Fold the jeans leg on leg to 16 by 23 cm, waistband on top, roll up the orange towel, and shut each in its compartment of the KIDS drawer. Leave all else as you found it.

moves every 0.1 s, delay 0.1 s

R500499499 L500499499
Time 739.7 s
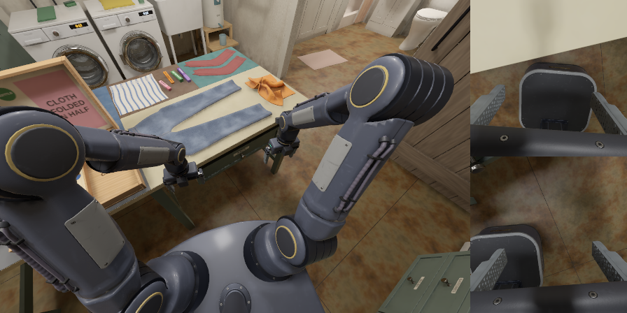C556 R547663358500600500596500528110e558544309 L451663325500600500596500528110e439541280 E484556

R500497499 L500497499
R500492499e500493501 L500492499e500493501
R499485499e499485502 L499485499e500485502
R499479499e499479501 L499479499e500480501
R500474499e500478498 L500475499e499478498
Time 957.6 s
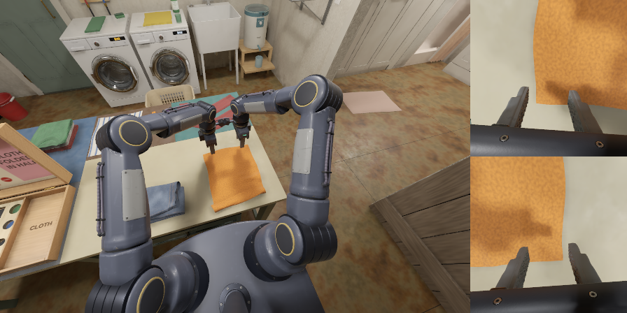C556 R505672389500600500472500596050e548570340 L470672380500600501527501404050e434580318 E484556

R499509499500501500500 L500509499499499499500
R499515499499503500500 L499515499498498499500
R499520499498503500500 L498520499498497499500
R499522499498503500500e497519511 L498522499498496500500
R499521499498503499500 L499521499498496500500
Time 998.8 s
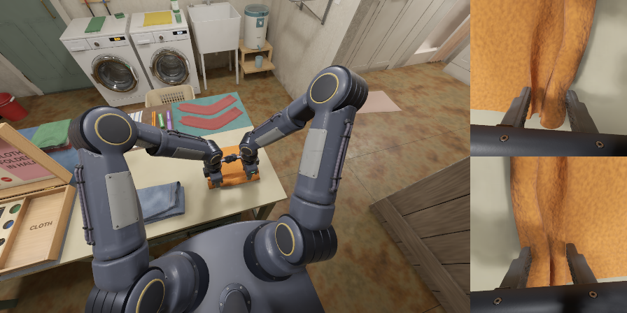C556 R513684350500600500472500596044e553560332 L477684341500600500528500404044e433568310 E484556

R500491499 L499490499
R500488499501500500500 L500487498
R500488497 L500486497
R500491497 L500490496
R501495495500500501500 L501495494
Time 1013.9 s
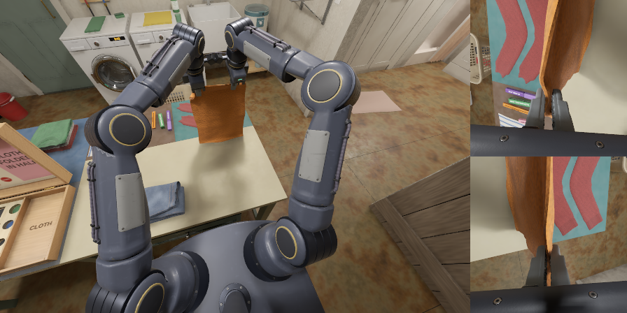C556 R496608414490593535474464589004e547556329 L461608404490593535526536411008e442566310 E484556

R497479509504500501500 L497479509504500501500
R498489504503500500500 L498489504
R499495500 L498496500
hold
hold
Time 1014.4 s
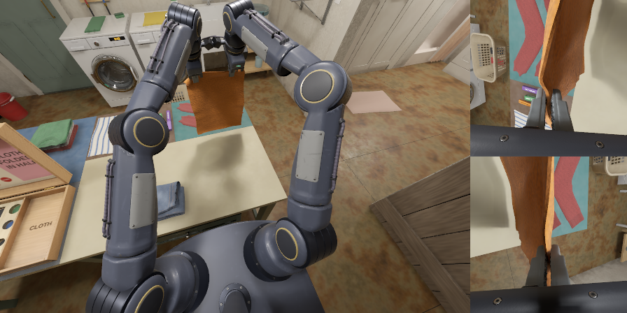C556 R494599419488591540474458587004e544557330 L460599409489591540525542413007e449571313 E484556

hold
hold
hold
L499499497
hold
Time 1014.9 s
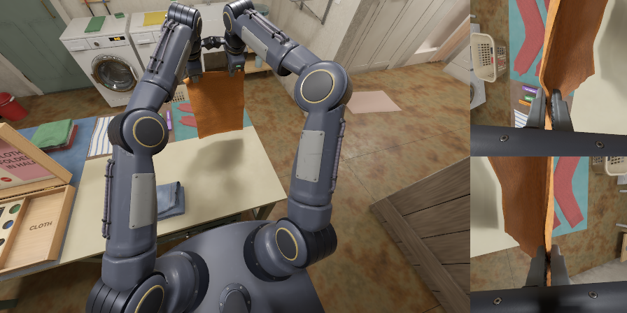C556 R494599419488591540474458587004e544557329 L460599409488591540525542413007e449571313 E484556

L499500497
hold
hold
hold
hold
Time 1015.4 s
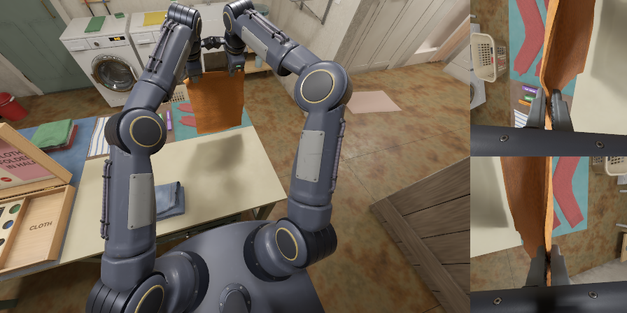C556 R494599419488591540474458587004e544557329 L460599409488591541525542413007e448570312 E484556

hold
hold
hold
hold
hold
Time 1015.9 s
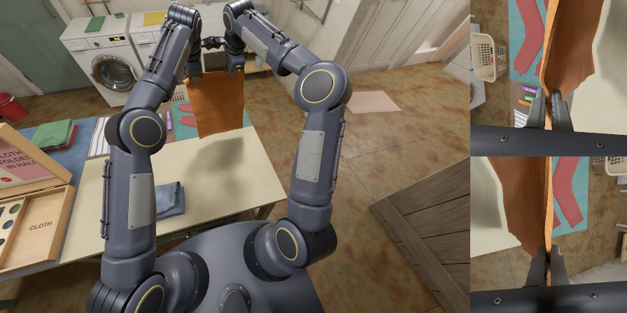C556 R494599419488591540474458587004e544557330 L460599409488591541525542413007e448570312 E484556

hold
hold
hold
hold
hold
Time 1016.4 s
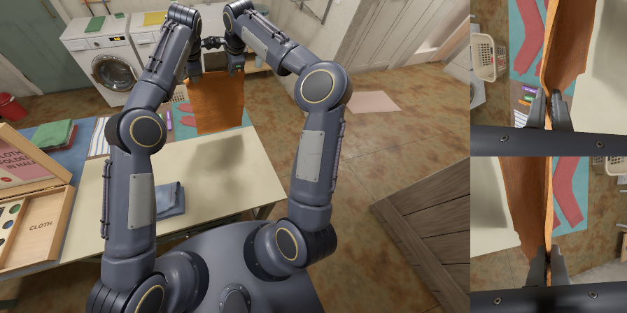C556 R494599419488591540474458587004e544557329 L460599409488591541525542413007e448570312 E484556

hold
hold
hold
hold
hold
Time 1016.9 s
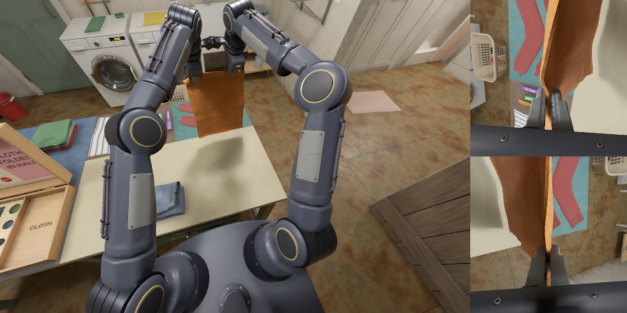C556 R494599419488591540474458587004e544557329 L460599409488591541525542413007e448570312 E484556

hold
hold
hold
hold
hold
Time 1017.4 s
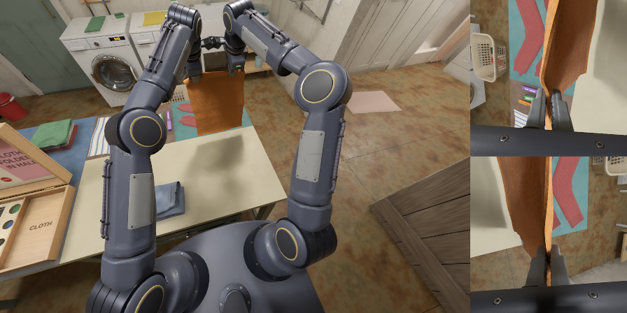C556 R494599419488591540474458587004e544557329 L460599409488591541525542413007e448570312 E484556

hold
hold
hold
hold
hold
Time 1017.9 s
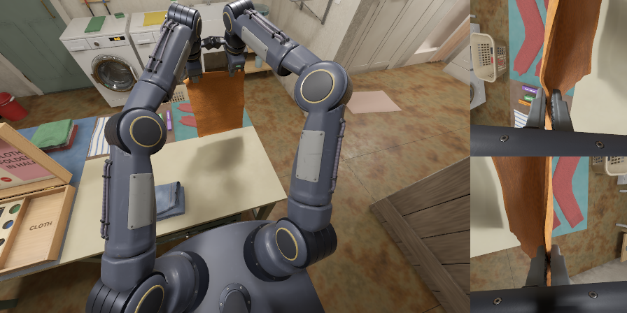C556 R494599419488591540474458587004e544557329 L460599409488591541525542413007e448570312 E484556

hold
hold
hold
hold
hold
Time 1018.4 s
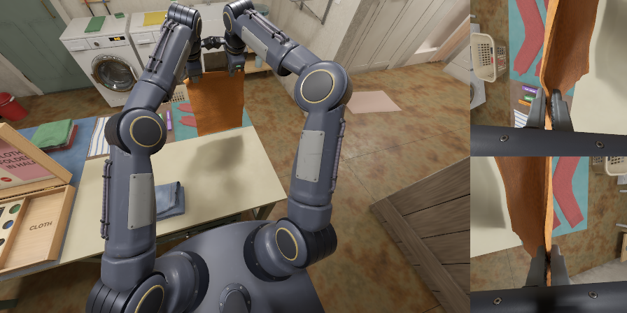C556 R494599419488591540474458587004e544557329 L460599409488591541525542413007e448570312 E484556

hold
hold
hold
hold
hold
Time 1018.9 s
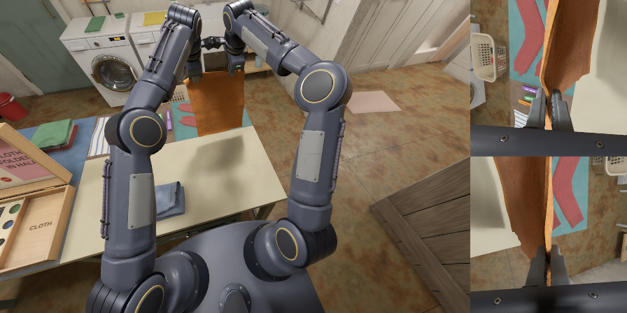C556 R494599419488591540474458587004e544557329 L460599409488591541525542413007e448570312 E484556

hold
hold
hold
hold
hold
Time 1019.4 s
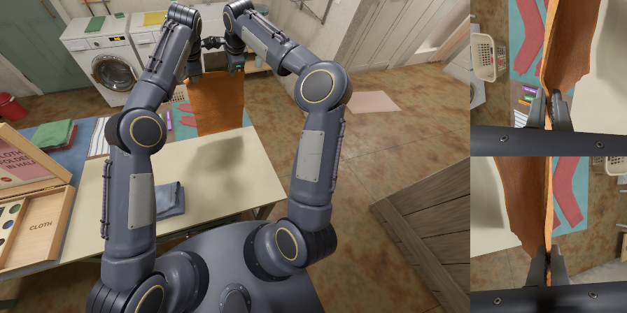C556 R494599419488591540474458587004e544557329 L460599409488591541525542413007e448570312 E484556

hold
hold
hold
hold
hold
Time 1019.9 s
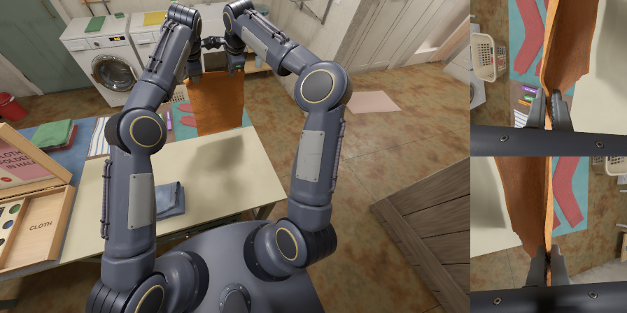C556 R494599419488591540474458587004e544557329 L460599409488591541525542413007e448570312 E484556

hold
hold
hold
hold
hold
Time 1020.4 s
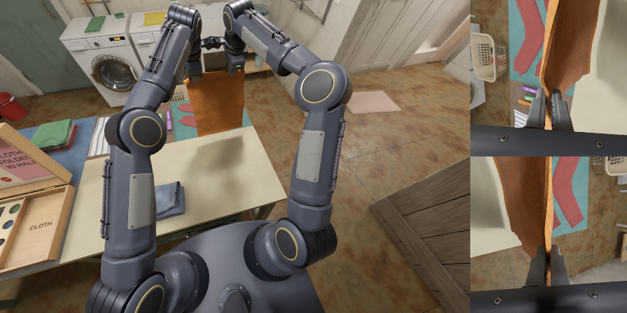C556 R494599419488591540474458587004e544557329 L460599409488591541525542413007e448570312 E484556

hold
R498506504 L498506502
R497514507500501500500 L496514506499500500500
R498523505498501500500e499512512 L497523504497500500500
R501527498497500499500 L499527497497499499500
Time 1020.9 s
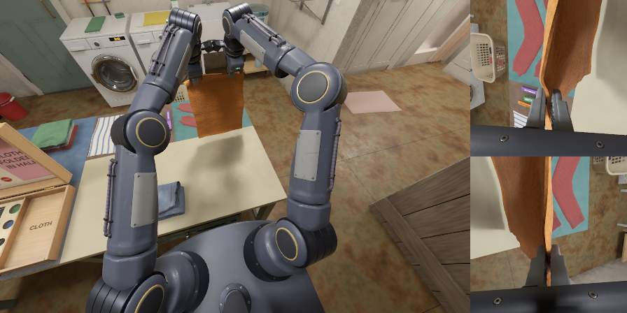C556 R494603421489591540475458587004e543558331 L459603411488591539525541412007e449572314 E484556

R504528485496500499500 L503528484496499499500
R506525474495500499500 L506525473495500498500e476482488
R508523469496500499500 L507523469496500498500e477482486
R508521470497500499500 L507521470497500499500e482483486
R508520470498500499500 L508521469e486484486
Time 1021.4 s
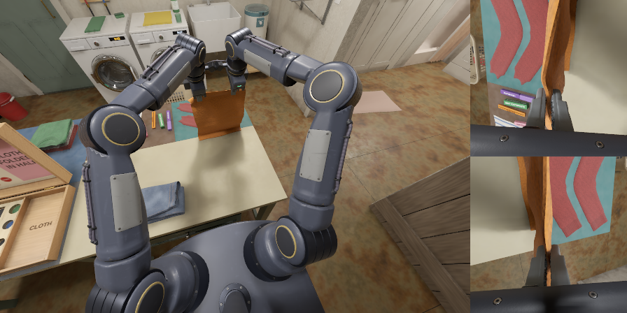C556 R497617411490594533474465590004e549557330 L462617401490594533527534410007e439566310 E484556

R509519470498500499500 L509519469498500499500
R509520469498500499500 L508520469497500499500
R508521470498500499500 L507521470
R508522471498500499500 L507522471498500500500
R508522472498500500500 L507522471498500499500
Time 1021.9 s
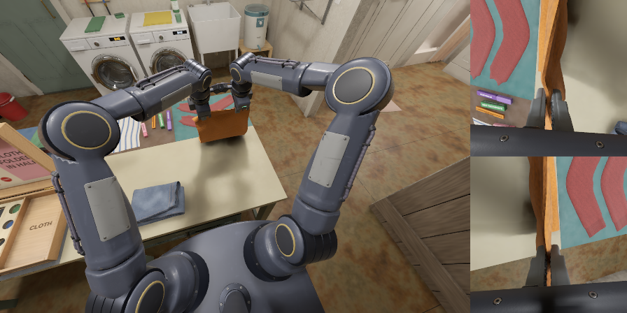C556 R501629396492595530474469591004e556552322 L466629386491595529527531409007e433558302 E484556

R507523473498500500500 L507523472498500499500
R507524473498500499500 L507524473498500499500
R507524473498500499500 L507524473498500500500
R507524473498500499500 L507524473498500500500
R507523474498500499500 L507523474498500499500
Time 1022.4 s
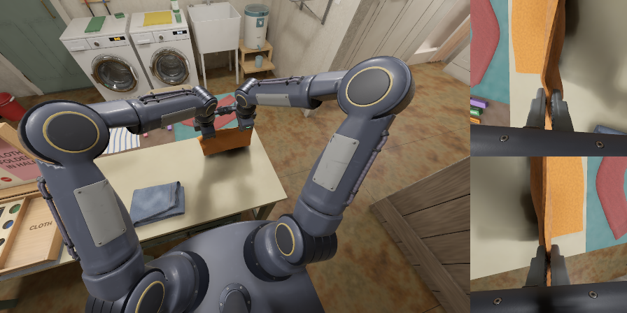C556 R505642382492596527473471592004e559549317 L470642371492596526527528408007e432555298 E484556

R507524474497500500500 L507524474498500499500
R507524474 L507524473
R508525473498500499500 L507524473498500500500
R507524472497500499500 L507524472497500499500
R507524473496500499500 L506524473497500499500
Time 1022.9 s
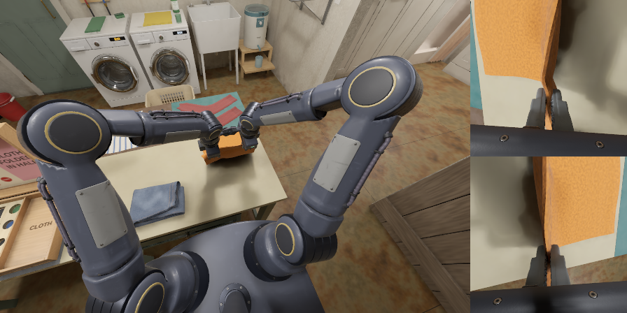C556 R509655368493597524473475593004e559548316 L474655358493597523527524407007e434553297 E484556

R507524473496500499500 L507524473497500499500
R507524473497500498500 L508524473497500499500
R507523473497500499500 L507524473496500499500
R507524473496500499500 L506524473496500499500
R507525473496500499500 L507524473497500499500
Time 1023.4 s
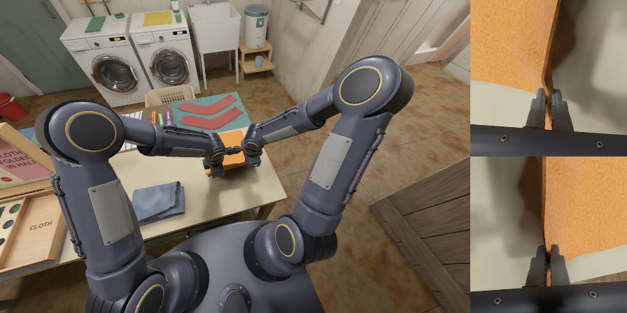C556 R513668354494598518473481594004e557549318 L478669344494598517528518406007e438555299 E484556

R507526473496500498500 L507525473496500499500
R508526473493500498500 L507526473493500498500
R507524474490500497500 L506525474491500497500
R506521478490500497500 L506521478491500497500
R505515484492500497500e502514516 L504514484492500498500
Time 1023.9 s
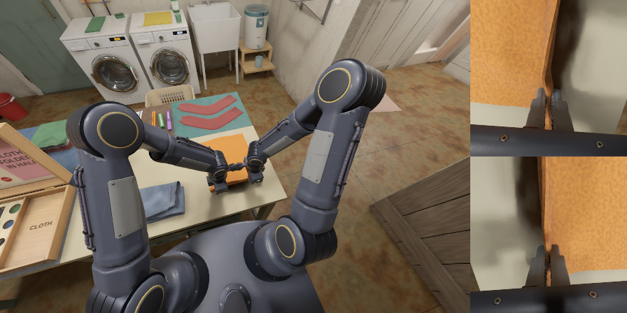C556 R517682341498600506472494596004e552553325 L482682330498600506528506404007e442560305 E484556

R502507491 L502507491e492510508
Le494505504
R500499498 L499499499500500499500
hold
R500500499499500500500
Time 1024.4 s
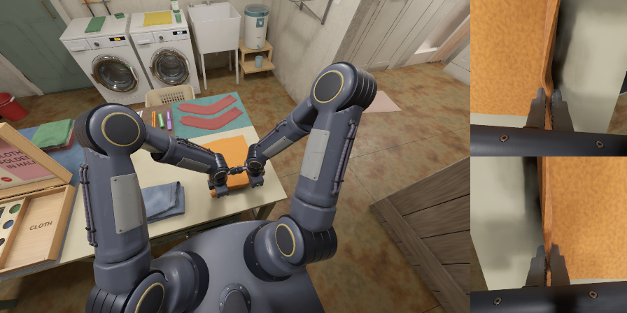C556 R518685338500600501472499596004e553557329 L483685327500600500528500404007e440564308 E484556

hold
hold
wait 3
L500500500
hold
hold
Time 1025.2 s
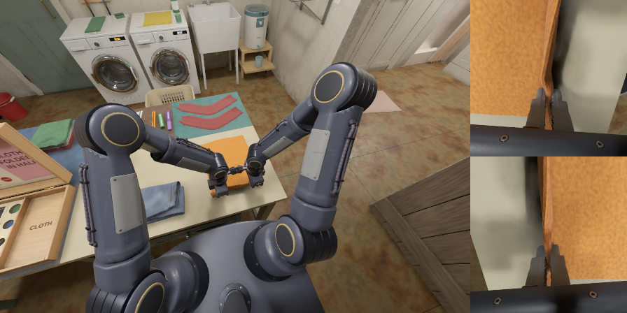C556 R518685338500600500472499596004e553557329 L483685328500600500528500404007e440564308 E484556

L499499499
hold
R500500499499500499500 L499500499499500500500
R500501499497500499500 L500501499498500500500
R500502498496500499500 L499502499497500499500
R500503498496500498500 L499503499496500499500
R500502499497500499500 L500502499497500499500
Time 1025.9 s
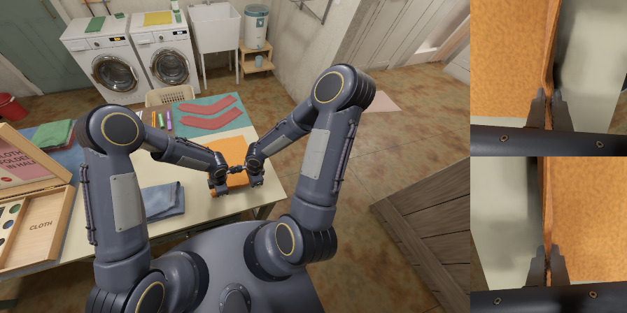C556 R518686338501600497472503596004e554558330 L483686328500600498528498404007e438565309 E484556

hold
hold
hold
hold
R500500499500500499516 L499500499500500500514
hold
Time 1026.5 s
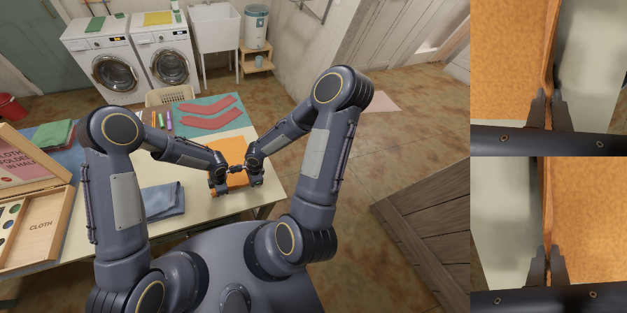C556 R518686338501600495472505596004e554559331 L483686328501600495528495404007e437567310 E484556

hold
hold
hold
hold
R499499499
R499499500 L499499501
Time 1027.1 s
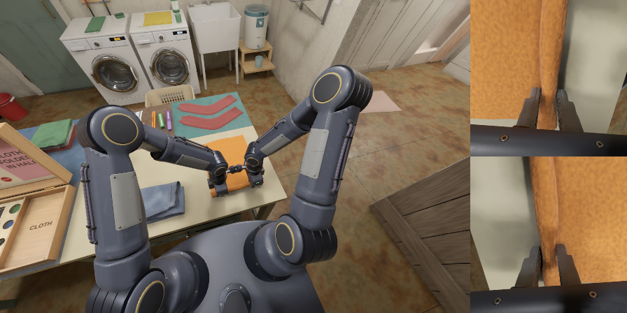C556 R518686338502600495472506596020e554560331 L483686328501600495528495404021e437567310 E484556

R499499502 L499499502
R499500503 L499500503
R498500503 L499500503
R499500502 L498500502
R499499501 L499499501
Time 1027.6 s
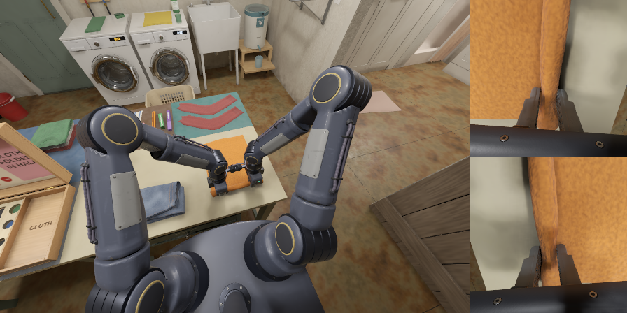C556 R517687339502600495472506596020e554560332 L482686329501600495528495404021e437567311 E484556

hold
hold
hold
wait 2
R500499501502500500515 L499499500502500500515
R499498502503500501500 L499499502503500500500
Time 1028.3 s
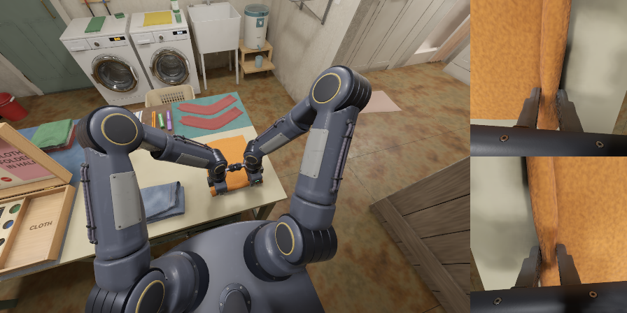C556 R517686340502600495472505596020e554560332 L482686330501600495528495404021e436568311 E484556

R498497503504500502500 L498498504503500501500
R497496505504500502500 L498497505503500501500
R498496505 L498495505
R498495505 L498495504501500500500
R498496505 L498496505
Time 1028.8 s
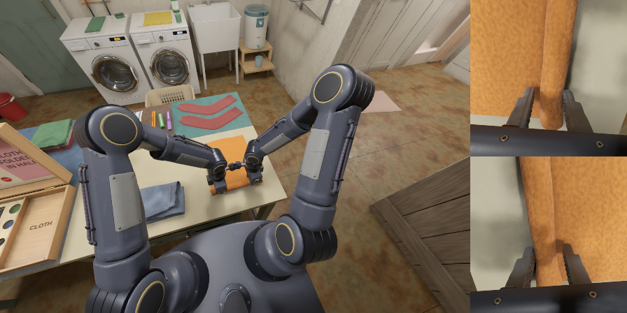C556 R516685343500600500472500596035e554558330 L481685333500600500528500404036e437566310 E484556

R498497505 L498497505
R498498505 L498498505
R498498506 L498499505
R498499504 L498499504
R499499503 L499499503
